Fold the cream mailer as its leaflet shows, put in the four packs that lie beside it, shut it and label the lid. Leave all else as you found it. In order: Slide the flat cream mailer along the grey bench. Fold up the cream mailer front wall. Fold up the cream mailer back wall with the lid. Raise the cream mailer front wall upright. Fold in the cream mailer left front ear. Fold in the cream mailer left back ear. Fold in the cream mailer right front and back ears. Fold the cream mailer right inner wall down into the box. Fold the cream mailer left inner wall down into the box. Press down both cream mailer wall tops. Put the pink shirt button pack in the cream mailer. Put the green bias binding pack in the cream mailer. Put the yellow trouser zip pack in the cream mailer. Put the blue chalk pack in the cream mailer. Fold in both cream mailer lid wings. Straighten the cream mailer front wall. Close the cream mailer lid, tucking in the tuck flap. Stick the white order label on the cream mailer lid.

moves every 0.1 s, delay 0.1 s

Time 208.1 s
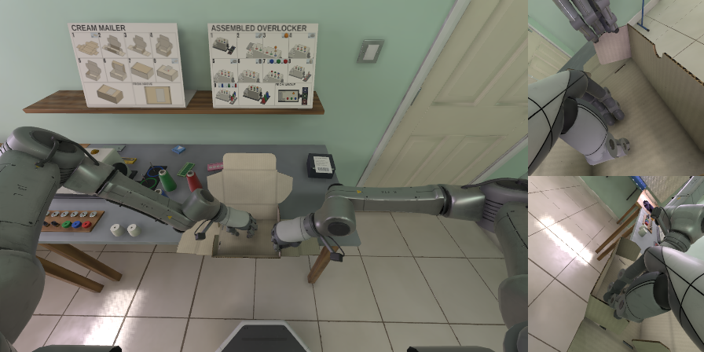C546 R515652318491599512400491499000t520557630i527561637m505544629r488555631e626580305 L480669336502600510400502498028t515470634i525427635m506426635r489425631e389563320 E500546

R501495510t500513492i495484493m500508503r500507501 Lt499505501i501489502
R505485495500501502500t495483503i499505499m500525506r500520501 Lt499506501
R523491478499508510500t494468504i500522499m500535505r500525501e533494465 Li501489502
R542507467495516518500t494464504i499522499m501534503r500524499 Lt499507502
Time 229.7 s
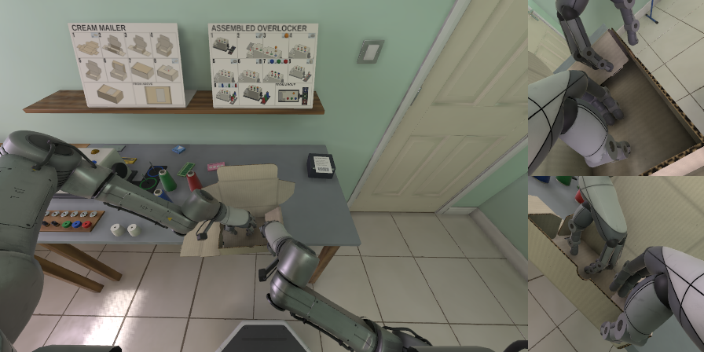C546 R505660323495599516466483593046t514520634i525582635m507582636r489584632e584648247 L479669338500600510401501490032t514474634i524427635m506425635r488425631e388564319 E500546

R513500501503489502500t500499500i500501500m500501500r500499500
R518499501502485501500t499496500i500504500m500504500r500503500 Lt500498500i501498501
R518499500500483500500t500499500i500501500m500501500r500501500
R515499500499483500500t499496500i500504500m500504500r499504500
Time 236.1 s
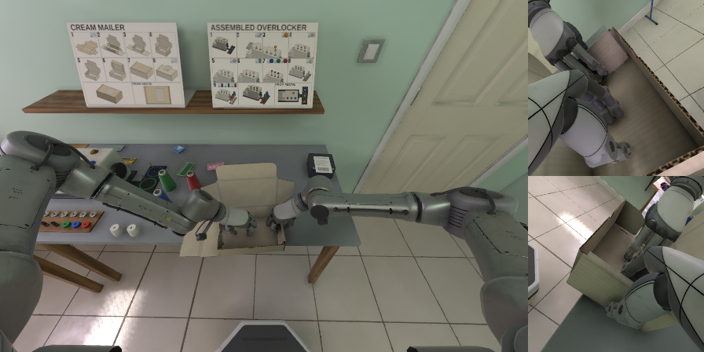C546 R518667339501600500400501492011t518547633i525574634m507575634r489575631e617590307 L479669337501600509401502490034t514475634i525425635m506425635r488425631e387564318 E500546

Rt501526487m500496499 Lt499504501
Rt501526487r500497500 Lt499503501
Rt501526487 Li500488503
Rt501527487r500497499
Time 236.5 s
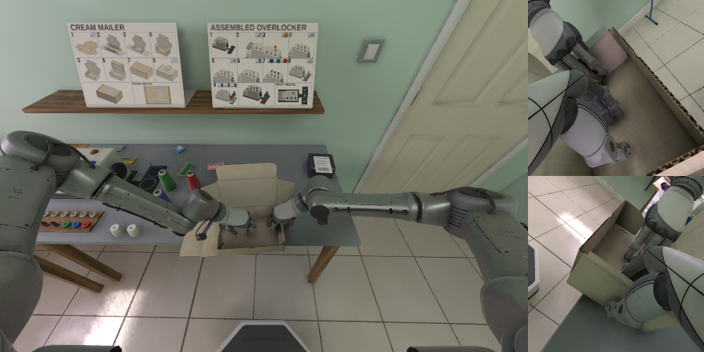C546 R518667339501600500400501492010t518547633i525572634m507573634r489573631e617590307 L479669337501600509401502490034t514475634i525424635m506425635r488425631e387564318 E500546

Rt501527487r500497499 Lt500502501
Rt501527487
Rt501527487i499490498
Rt500517493i499494499m500498500r500499500 Lt500501500
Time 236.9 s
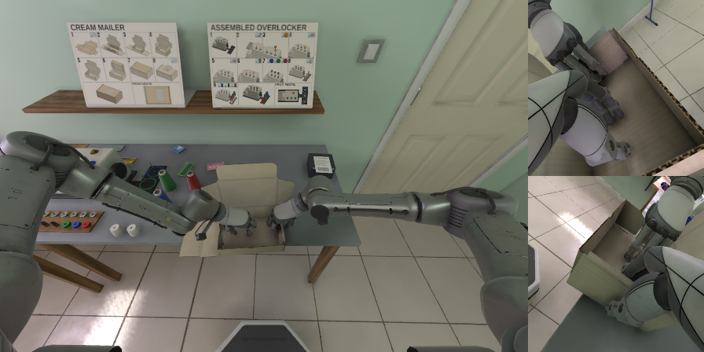C546 R518667339501600500400501492008t518548633i525572634m507573634r489572631e617590307 L479669337501600509400502490034t514475635i525425636m506425635r488425631e387564318 E500546

Rt500503499i500499500m500499500r500499500
Rt500500499i500501500m500501500r500501500 Lt500501500i501488502
Rt500500499i500502500m500502500r500502500 Lt500501500
Rm500503500 Lt500500501i501489501
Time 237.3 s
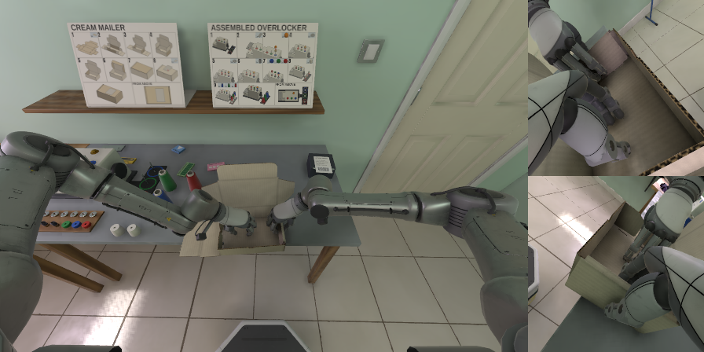C546 R517666339501600500400501492013t517543634i525571634m507572634r489572631e617590307 L479669337501600509400502490034t514475634i525425636m506425635r488425631e387564318 E500546

Rt500502499i500502500r500502500 Lt500499500
L498511499501499502500
Rt501504499 Li500491501
Rt501504498i500499500m500499500r500499500
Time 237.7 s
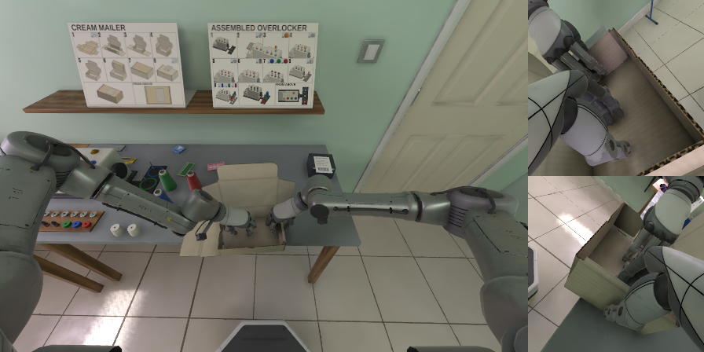C546 R517666339501600500400501492016t517542634i525573634m507574634r489574631e617590308 L479669337501600510400502490033t514474634i525424636m506425635r488425631e387564318 E500546

Rt501505498i500498500m500498500r500498500
Rt500499500i500501501m500500502r500499501 Li500492502
Rt500497500i500499501m500498501r500496501
Ri500498501m500497501r500496500 Li500492501
Rt500498500i500496500m500495500r500494500
Rt500497500i500495500m500496500r500494500 Lt500498499
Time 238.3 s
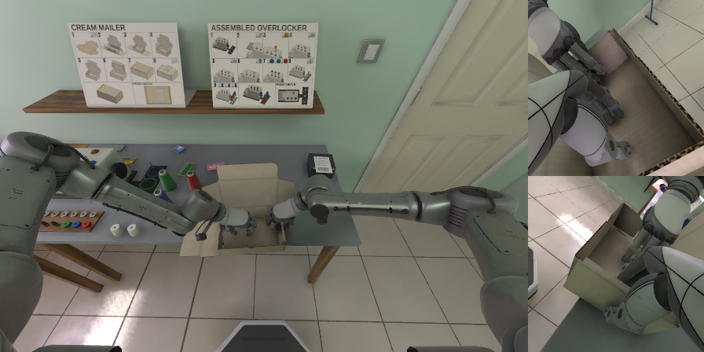C546 R517665339501600500400501492016t517539634i525572635m507572635r489570631e617590308 L479669337501600510400502490033t514474634i525424636m506425635r488425631e387565318 E500546

Ri500495500m500495500 Li500493501
Ri500495500m500495500r500499500
Rt500498500i500495500m500495500 Li501494502
Rt499500500i500499500m500500499r500498499 Lt500498500
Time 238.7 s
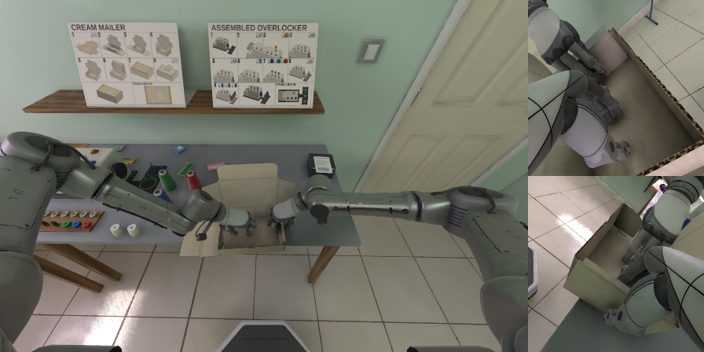C546 R517665339501600500400501492014t516537634i525567636m507567636r489566632e617590308 L479669337501600510400502490034t515474634i525424635m506425635r488425631e387565318 E500546

Rt501509498i499495498m500498499
Rt502520493i498489495m500495497r500496499 Lt500497501i500495502
Rt503528488i498483493m499491496r500495498
Rt502524489
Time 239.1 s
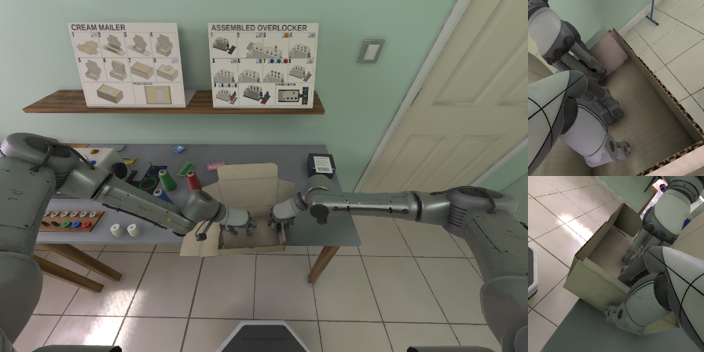C546 R517666339501600500400501492008t517542633i524565635m507566635r489565631e617590308 L479669337501600510401502490033t514474634i525424636m506425635r488425631e387565318 E500546

Rt502523489
R500498500t502523490 Lt501497499
R500497499t502523490
Rt502523490i497485495m500493498 Lt501496499i501495500
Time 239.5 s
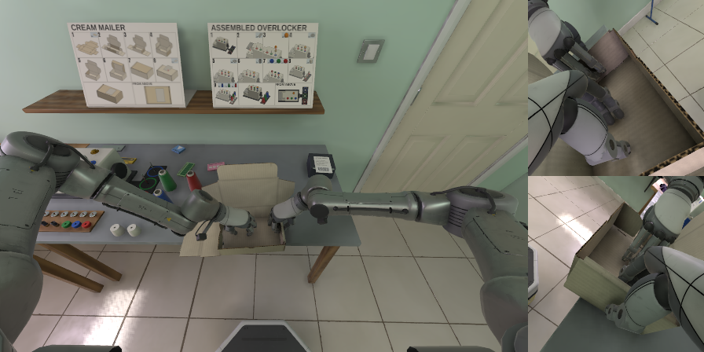C546 R517666339501600500400501492004t518543632i525563634m506564634r489564631e617590308 L479669337501600510401502490033t515474635i525425636m506425635r488425631e387564318 E500546

R500497500t502523489
Rt502524489i498484494m500492497
Rt502524489 Lt500499500
Rt501524489m500492497 Lt500500501i500497501
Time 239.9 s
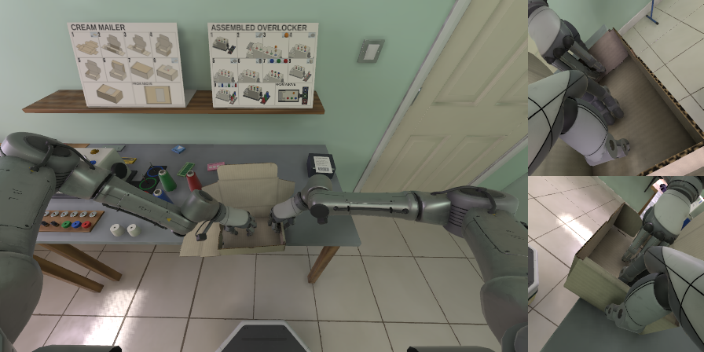C546 R517665339501600500400501492004t518543632i525563635m506564635r489564631e617590307 L479669337501600510401502490030t515471634i525424635m506425635r488425631e387565318 E500546

Rt501525489
Rt501525489 Lt500501500
R500498499t501525489 L498502499t499505500i500494501m500497500r500497500
R500500499t501525489 L498482496t498509500i500490501m500494500r500494500
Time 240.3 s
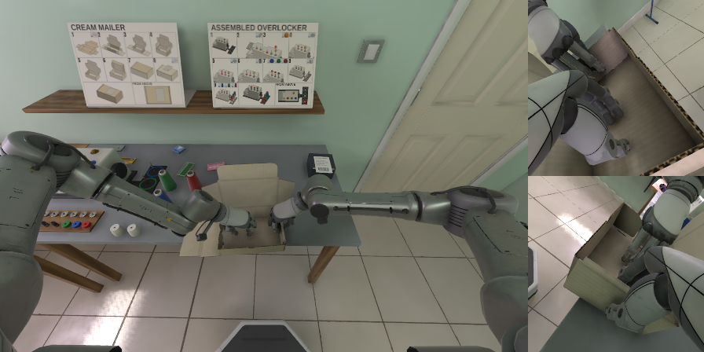C546 R517665339501600500400501492004t517543633i526563635m507564635r489564631e617590307 L479669337500600510401501490031t515471634i525424635m506425635r488425631e387564318 E500546

Rt501525488 L501460493t499505500i501494501m500498500r500498500
R501501498t501525489 L506445490t499504500i500498500m500496500r500496500
R503501498t501525489 L514447485496501501500t499505500i500499499m500494500r500494500e515444510
R507501499500502500500t501525489 L528458477486502502500t499508500i500495499m500491500r500491500e542442522
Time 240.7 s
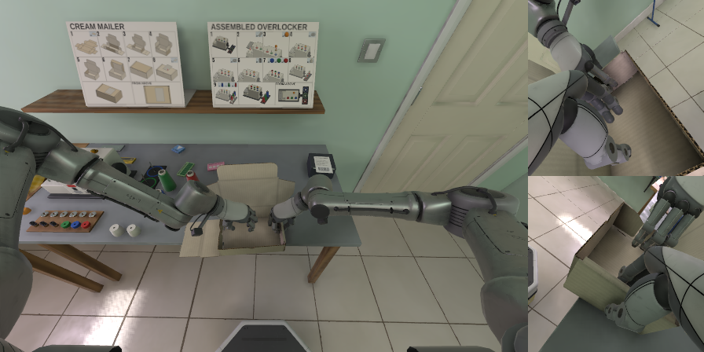C546 R517665339501600500400501492004t517543633i526563635m507564635r489564631e618590307 L481650333500600509401501490046t514479634i525417636m506419635r488418631e388546319 E500546

R510501501500503500500t501525488 L541472474480503503500t498510500i500492500m500490500r500490500
R514501502500504500500t501525488 L551484478483502503500i500494500
R514501501500504500500t501525488 L556495484490501502500
R513501500500504499500t501525489i496484494 L558505490496501501500
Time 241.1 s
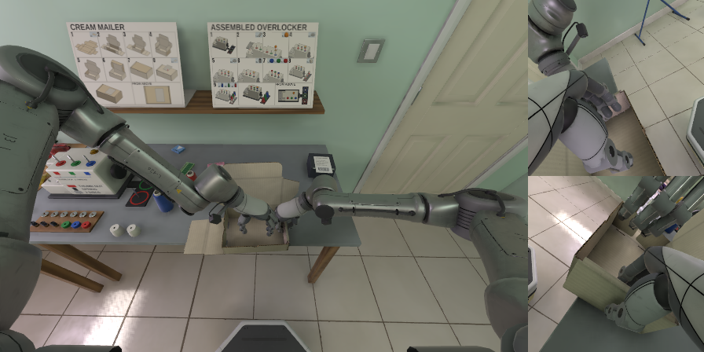C546 R521666339500600500400500496004t517543633i526563635m507564635r489564631e619589305 L497643323497599487400496493063t512489634i525409636m506409635r488409631e406533328 E500546

R509501500500503499500t501524489 L550509494
R505501499t501524488 L529506497
R501501499t501524488
Rt501524488
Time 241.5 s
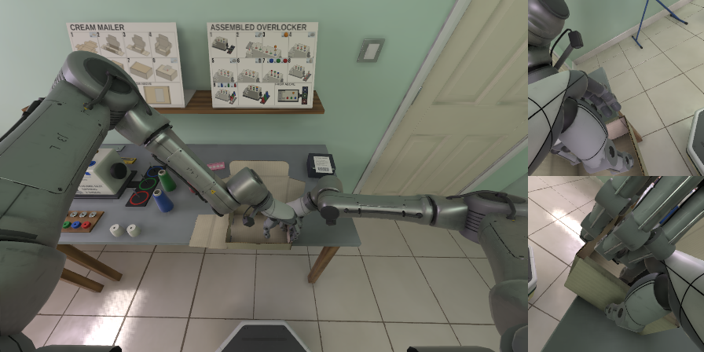C546 R524666340501600500400501500004t518544633i524563635m507564635r489564631e622588302 L514645322495599485400494494064t512489634i525409635m506409635r488408631e425536334 E500546

Rt501524489
Rt501525489
Rt501525489
Rt501525489 L499500499
Rt500525489 L498500499
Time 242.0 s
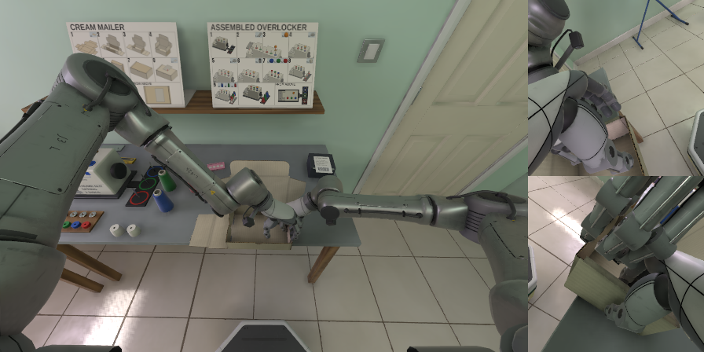C546 R524666340501600500400501500004t517543633i524563635m507563635r489563630e622588302 L514645322496599486400495494064t512489634i525409635m506409635r488408631e425537334 E500546

Rt500525489
Rt500525489
Rt500525488
Rt500523490i499485494 L499500500
R500503499t499519492i499488495m500494497r500499500 L499507501
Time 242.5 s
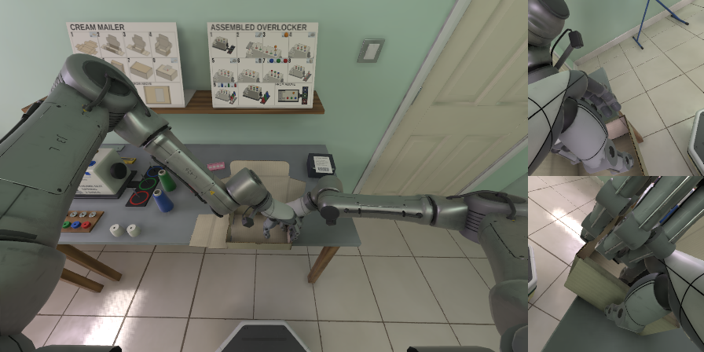C546 R524666340501600500400501500004t517543633i524563635m507563635r489563630e622588302 L513645322496599486400495494064t512489634i525409635m506409635r488408631e424537334 E500546

R500506499t498515494i499490496m500495498 L499516503500501500500
R500507499t498513495i499491497m500496498 L500519503
Rt497512496i499492498m499497499 L500516502500501500500
Rt497511497 L499514501
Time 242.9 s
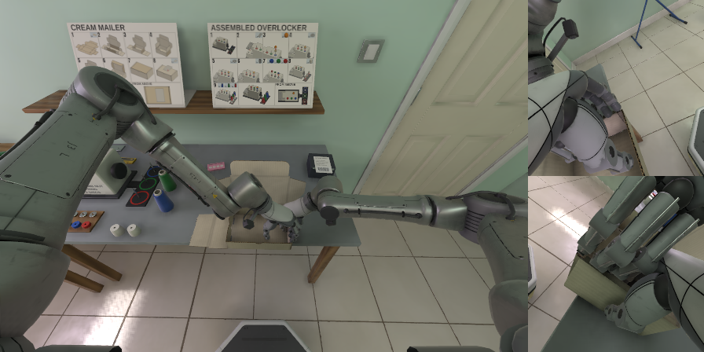C546 R525666340501600500400501500005t517543633i525563635m507563634r489563631e622589303 L514651323496599486400495495063t512489634i525409635m507411634r488409631e425542335 E500546

Rt497510497i499493498 L498516500r500498501
Rt497510496m500497499r499500500 L498516500m500495503
Rt497510496 Lm499494504r500495502
Rt497510497i499494498 Lm499493504r500494502
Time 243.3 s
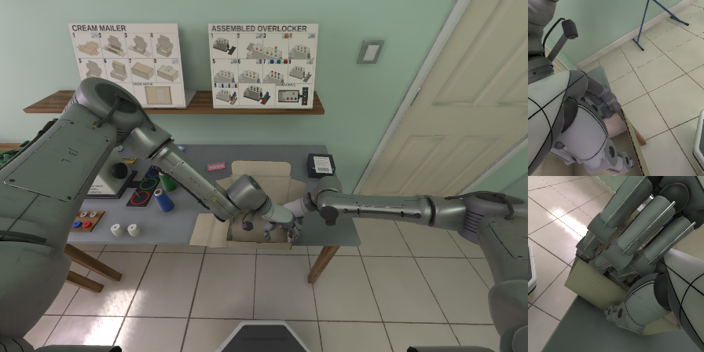C546 R525667341501600500400501500005t517542633i525563635m506563634r489563631e622589304 L514652324499599487400499495062t512490634i525409635m507413633r489412630e423546335 E500546

R500504499t497510497m500498500 Lm498492504r500493501
Rt497510497 Lm498492505r500492501
Rt497510496i500495498r501500500 Li499501500m498491505
Rt497513495i500494498m500498499r501499500 L497512499r499493501
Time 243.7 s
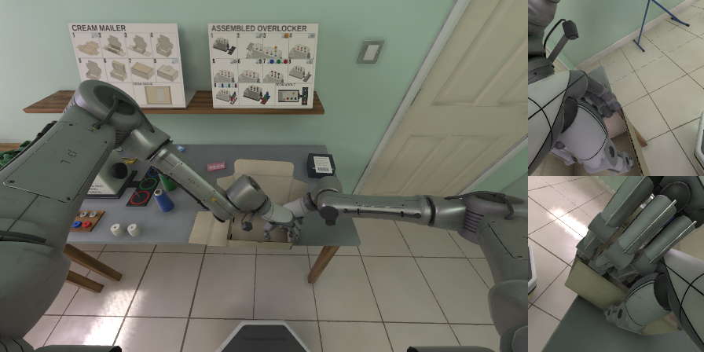C546 R525667341501600500400501500006t517541634i524562635m506563635r488563631e622589304 L514653324500599488400499495064t512490634i525407635m507411634r489409631e422547335 E500546

Rt499525490i499489496m500495498r500498499 L497498499498500505500m498492503
Rt501530487i498487495m500494497r500497499 L496480498499501505500t500499500i499505501m500499501r499497500
Rt500512496i499494498m500497499r500499500 L481473496502502502500t501496500i500506501m501505499r500504500
Rt500498501i499499500m500499500r500501500 L460477494506501498500i500505500m501506497r500509499
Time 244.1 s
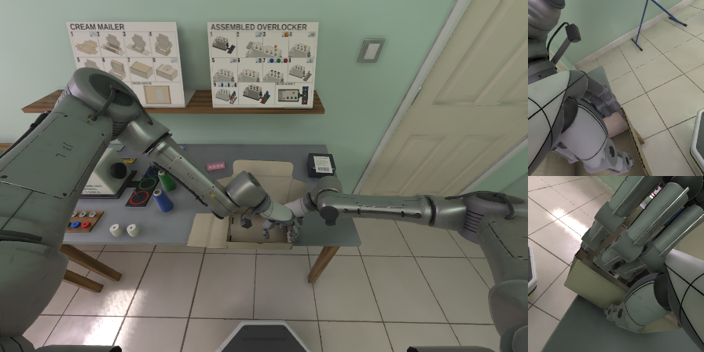C546 R524667340501600500400501500004t517543633i525563635m507563635r489564631e622589302 L513648323498599487400497496066t512489634i525407636m505406638r488403632e423542334 E500546

Rt499496501i499499500m500499500 L445486493508500496500t501496500i500504500m501506498r500510499
Rt499496500i500499499m500500499r500501500 L441489494508500495500i500504500m500503499r500503500
Ri500500499 L443493499506501494500i500501500r500502500
R500499499t500497500i500502500m500503500r500503500 L444496505504501492500t500491499i500505499m500504499
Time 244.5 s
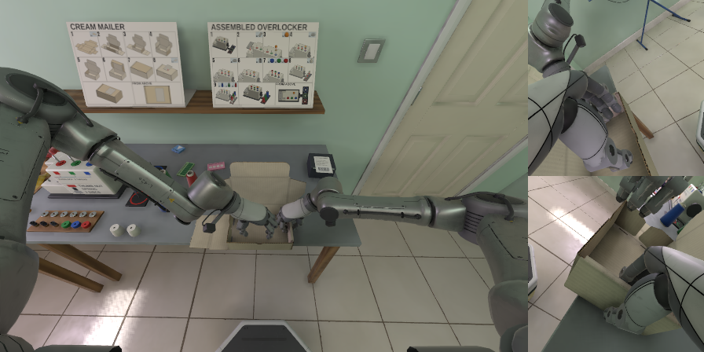C546 R525667340501600500400501500009t517538633i525563635m507564634r489565631e623589302 L489642322506600499400506497055t513485634i525412636m506414636r488412631e392541321 E500546

R500483498t499493500i500507500m500507500r500506500 L445499512502502491500t500499500i500502500m500500499
R500462498t498490500i500513500m500510500r500510500 L444502517500502490500t500501500m500499500
R500449498t499491500i500509500m500508500e508469507 L445505522500502490500
R498449497t499495501e506469508 L447507525500501490500
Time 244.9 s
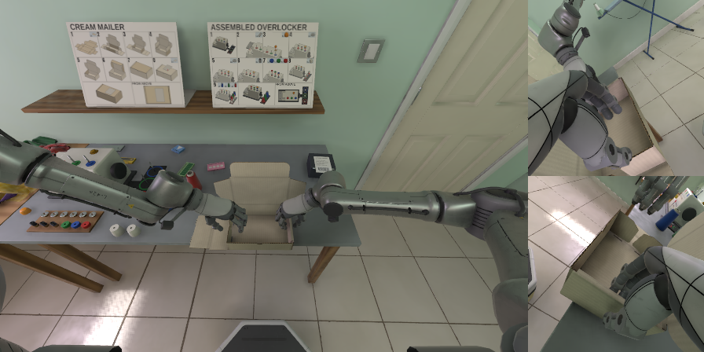C546 R525657339501600500400501500026t515531633i525572635m507572634r489572631e624586303 L469642327518598500402518499052t513483634i525414636m506414635r489413631e374543308 E500546

R480467500504503500500i500500501 L449509527499500491500
R457490503508506500500 L451510528499500492500
R448516503508506500500m500500501 L466507520500500495500
R454532502 L485503509
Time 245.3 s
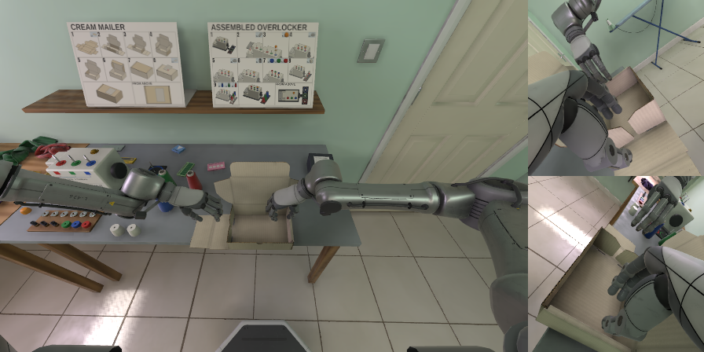C546 R514647341501600507400501505031t515527634i525574636m507574635r489575631e622582307 L449645339530595499405530500054t513484634i525414636m506414635r489413631e365547297 E500546

R472527500503501501500t500499500
R489512498
hold
hold
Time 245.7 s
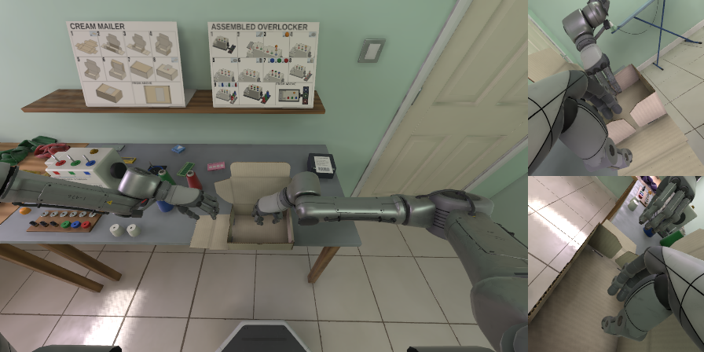C546 R504656341501599511400500507032t515527634i525574636m507574636r489575631e611595309 L448645340531595500405531500054t513484634i525414636m506414635r489413631e364548296 E500546

R500500500500500500500
R500500500
hold
L502499499
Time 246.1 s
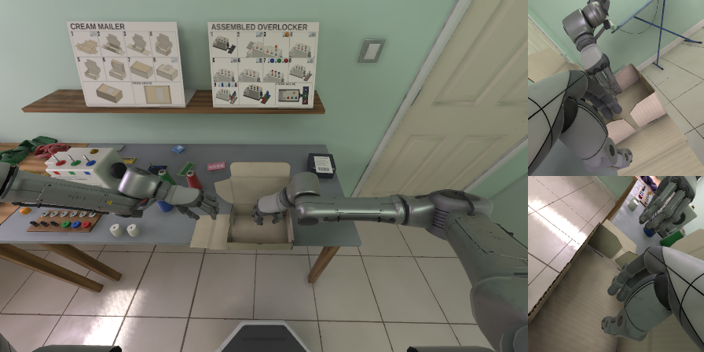C546 R504656341501599510400501507032t515526634i525574636m507574636r489575631e611595309 L448645340531595500405531500054t513484634i525414636m506414635r489413631e365548296 E500546

hold
hold
L501500499
hold
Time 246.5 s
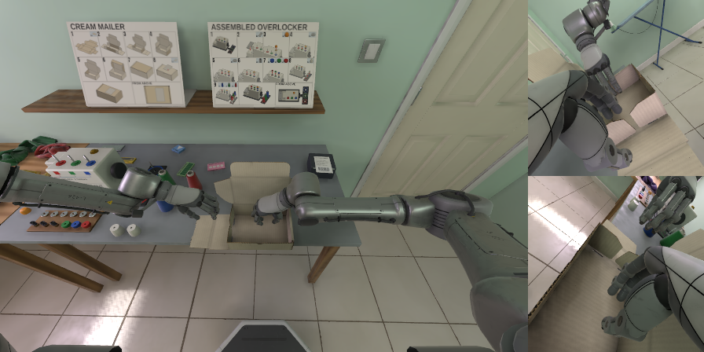C546 R504656341501599510400501507032t515526634i525574636m507574636r489575631e611595309 L448645340531595500405531500054t513484634i525414636m506414635r489413631e365548296 E500546

R501503499 L499504494501497497500
R501513499 L495515480502491492500
R501522498500499500500 L490525467503486487500
R501525497500498500500 L488530461504483485500
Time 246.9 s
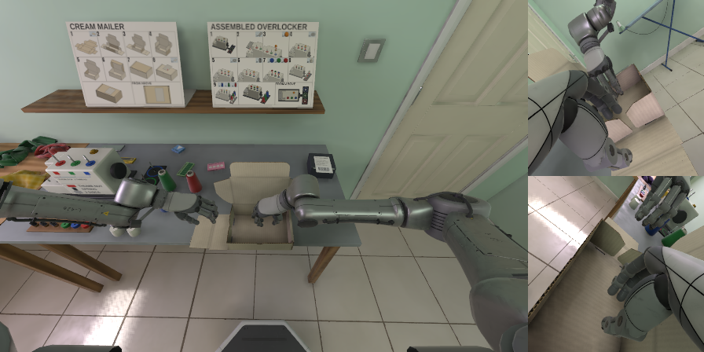C546 R504661341501599510400501507032t515526634i525574636m507574636r489575631e610598307 L447651333540592505409540491054t513484634i525414636m506414635r489413631e358558285 E500546

R501526497500498500500 L488531462504482485500
R501527498500498500500 L489532463504482485500
R502522499 L488534463507482483500e493548442
L485540462512483480500e502554447
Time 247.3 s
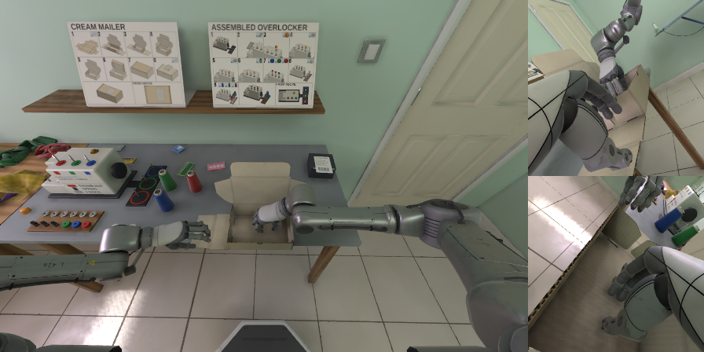C546 R503669341500599510400500504031t515526634i525572635m507574636r489575631e609601307 L443662321554582519422558475054t513484634i525414636m506414635r489413631e352573267 E500546

R504513500500500499500i500503501 L482546467518487477500
Ri500503501 L481548477526493475500
Ri500504501 L485547486527497479500
Rt500501500 L492545497516499488500
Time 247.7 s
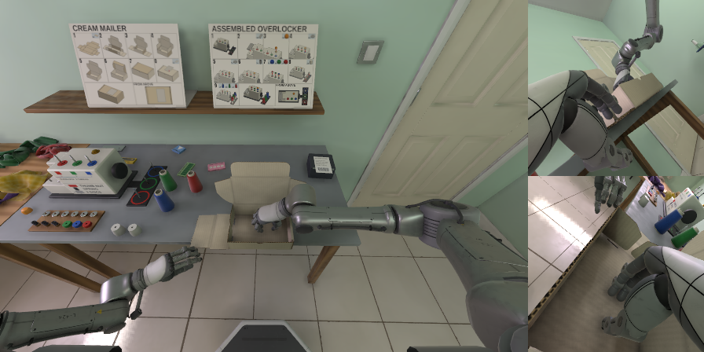C546 R503669342500599511400499503031t515526634i525572635m507574636r489575631e609601308 L436679311572550548450586486054t513484634i525414636m506414635r489413631e357598251 E500546

Ri500505502 L498537511506500496500
L501525525
Ri501506502 L501508529
L501486518e493489510
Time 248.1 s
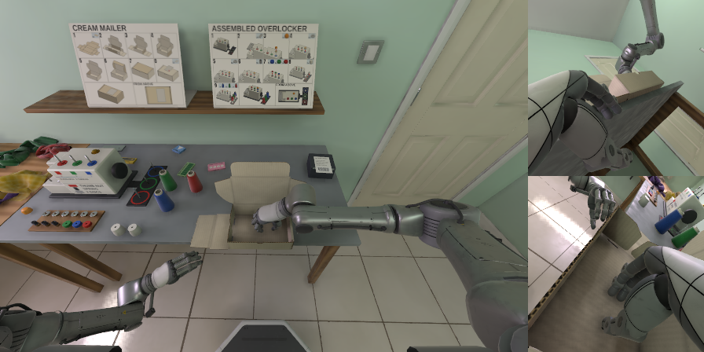C546 R503669342500599510400499503031t515526634i525572635m507574636r489575631e609601308 L434692317576539552457590495054t513484634i525414636m506414635r489413631e371618255 E500546

L499469506499501502500
Ri501507502 L498459501498504504500
L499455503497507505500
Ri501508502 L504454506496509507500
